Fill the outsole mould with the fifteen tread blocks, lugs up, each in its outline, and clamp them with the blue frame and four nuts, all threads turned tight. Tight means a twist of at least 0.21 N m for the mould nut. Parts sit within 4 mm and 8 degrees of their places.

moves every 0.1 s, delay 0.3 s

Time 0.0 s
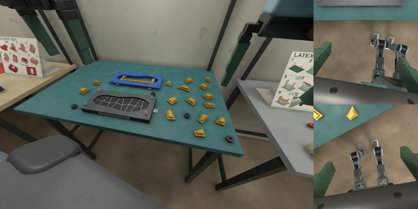C545 R548530285500600500590500457110e600499234 L451524309500600501590500456110e384490275 E525544

hold
E489503
E464510
E434519
E413526
E412526
E435519
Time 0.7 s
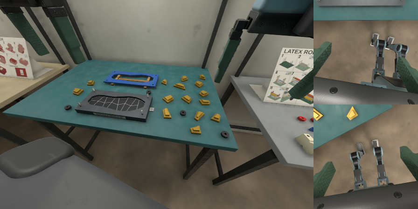C546 R543530288500600500593500464110e600498242 L444524306500600501593500463110e381489266 E521545

hold
hold
hold
hold
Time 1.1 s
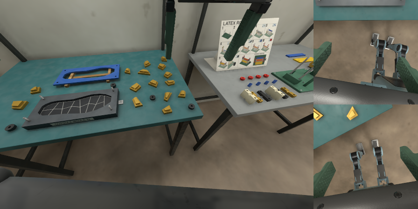C551 R520527300500600500600500496110e589496275 L422522284500600501600500496110e375487226 E502551

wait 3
B504502505
B512508516
B523515531
B534522545
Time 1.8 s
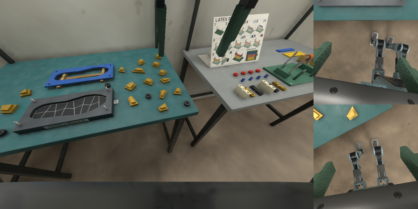C552 R518527301500600500600500499110e588496278 L420522282500600501600500499110e375487222 E500552

B543527556
B549532564
B552535569
B552536572
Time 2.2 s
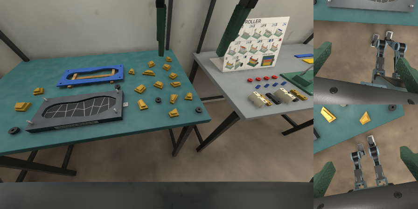C552 R518527301500600500600500499110e587496279 L420521282500600501600500499110e374487223 E500552

B551535570
B548533565
B542528557
B534522546
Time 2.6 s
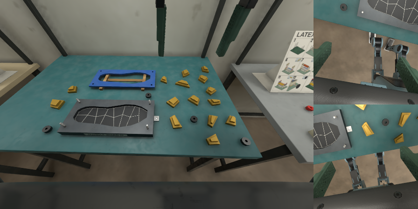C552 R518527301500600500600500499110e587496278 L420522282500600501600500499110e375487222 E500552

B524516533
B514509518
hold
hold
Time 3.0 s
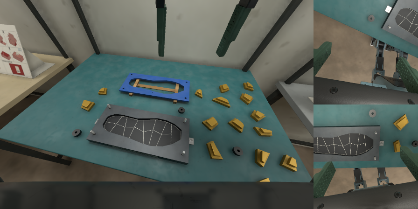C552 R518527301501600500600499499110e588496277 L420522282500600501600500499110e375487222 E500552

hold
hold
hold
hold
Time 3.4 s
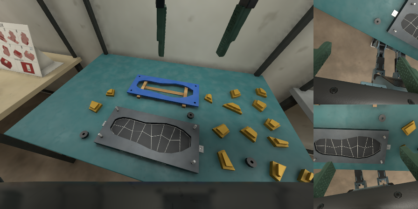C552 R518527301500600500600500499110e588496278 L420522282500600501600500499110e375487222 E500552

hold
hold
hold
hold
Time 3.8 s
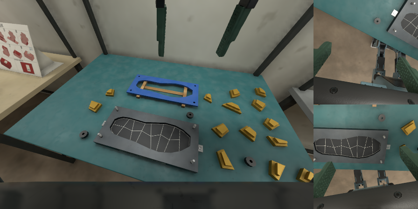C552 R518527301500600500600500499110e588496278 L420522282500600501600500499110e375487222 E500552

L499500500
L497500499500499500500
L493501499501498500500
L489502498501498501500e497502492
L486502497501497501500e497502489
L483503496501496501500e495505487
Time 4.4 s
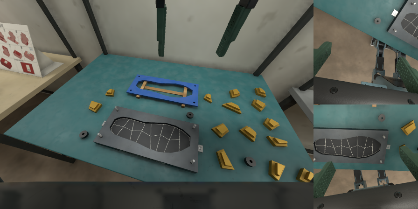C552 R518527301500600500600500499110e588496278 L419522282500600501600500499110e374487222 E500552

L480505495501495500500e493508485
L477506493501495500500e492509484
L475507492501495501500e491511483
L474508491501494501500e491513482
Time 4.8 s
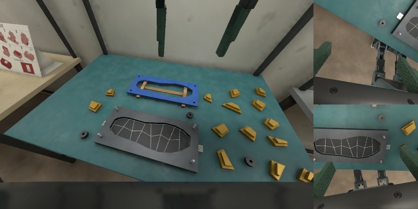C552 R518527301500600500600500499110e588496278 L414523281499600503600501504110e372489218 E500552

L474511491501494500500e491515481
L474513490501494500500e490517481
L474515490501495499500e489520482
L475518490500496499500e490521484
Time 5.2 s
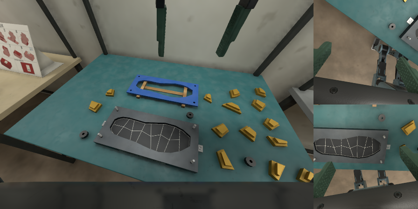C552 R518527301500600500600500499110e588496278 L403526277498600504599501512110e369494211 E500552

L477520490500497499500e490522486
L480522491500497499500e490524488
L483523492499498498500e491524490
L486525493e491526493
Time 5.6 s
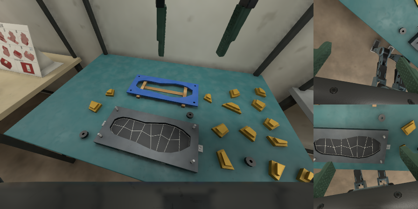C552 R518527301500600500600500499110e588496278 L392532273500600505598499520110e364502203 E500552

L489525495499500499500e491526496
L492525497499501499500e492525499
L495525499498502498500e492526502
L498524500498504499500e493524505
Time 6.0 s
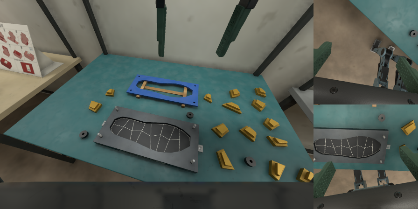C552 R518527301500600500600500499110e588496278 L384542270502600505597497523110e360513199 E500552

L500523502499504500500e494522506
L502521503499504500500e495520508
L504519504499505500500e495520509
L505517505499506501500e496516510
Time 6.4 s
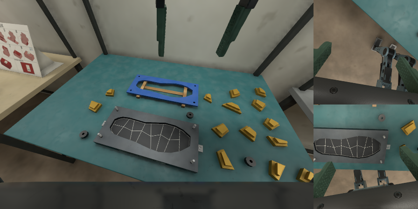C552 R518527301500600500600500499110e588496278 L382553269505600503598495519110e356524199 E500552

L505515505500506501500e497515510
L505513505500505501500e498512510
L505510505500504502500e498509510
L505510504499504502500e498509510
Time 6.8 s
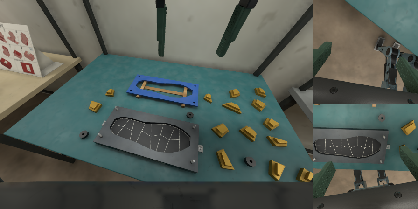C552 R518527301500600500600500499110e588496278 L383562271504600501599495512110e355532203 E500552

L505508504500504501500
L504506504500504501500
L503505503500503502500
L503504502500502501500e499504506
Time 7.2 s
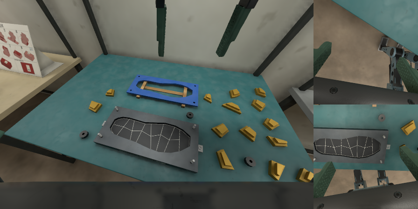C552 R518527301500600500600500499110e588496278 L385567273502600500600498505110e354537207 E500552

L502502501500502501500
hold
hold
L500500500
